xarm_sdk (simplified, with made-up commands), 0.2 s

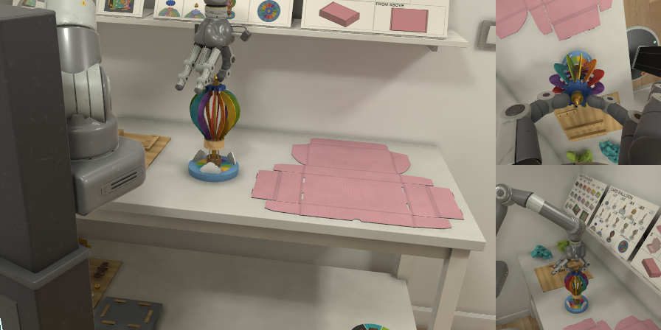R 585 32 275, 0 -1 -100, -100 -1 0, 27, tips 0 -26 158, 30 125 157, 0 24 160, -30 124 158. Base. Camera -609 -752 666, 80 45 -41, 51 -86 5
arm.set_servo_cartesian([585.2, 31.9, 274.6, 179.9, -0.6, -89.3])
arm.set_gripper_position(148)
arm.move_thumb(0.0, -26.1, 157.8)
arm.move_index(30.3, 124.8, 156.9)
arm.move_middle(0.0, 23.8, 159.8)
arm.move_ring(-30.3, 123.6, 158.0)
base.move(0.0, 0.0, 0.0)

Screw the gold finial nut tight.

arm.set_servo_cartesian([585.3, 32.0, 274.5, 179.9, -0.6, -88.3])
arm.set_gripper_position(149)
arm.move_thumb(0.0, -25.9, 157.9)
arm.move_index(30.3, 124.5, 157.2)
arm.move_middle(0.0, 23.9, 159.7)
arm.move_ring(-30.3, 124.6, 157.0)
base.move(-0.1, 0.0, 0.0)
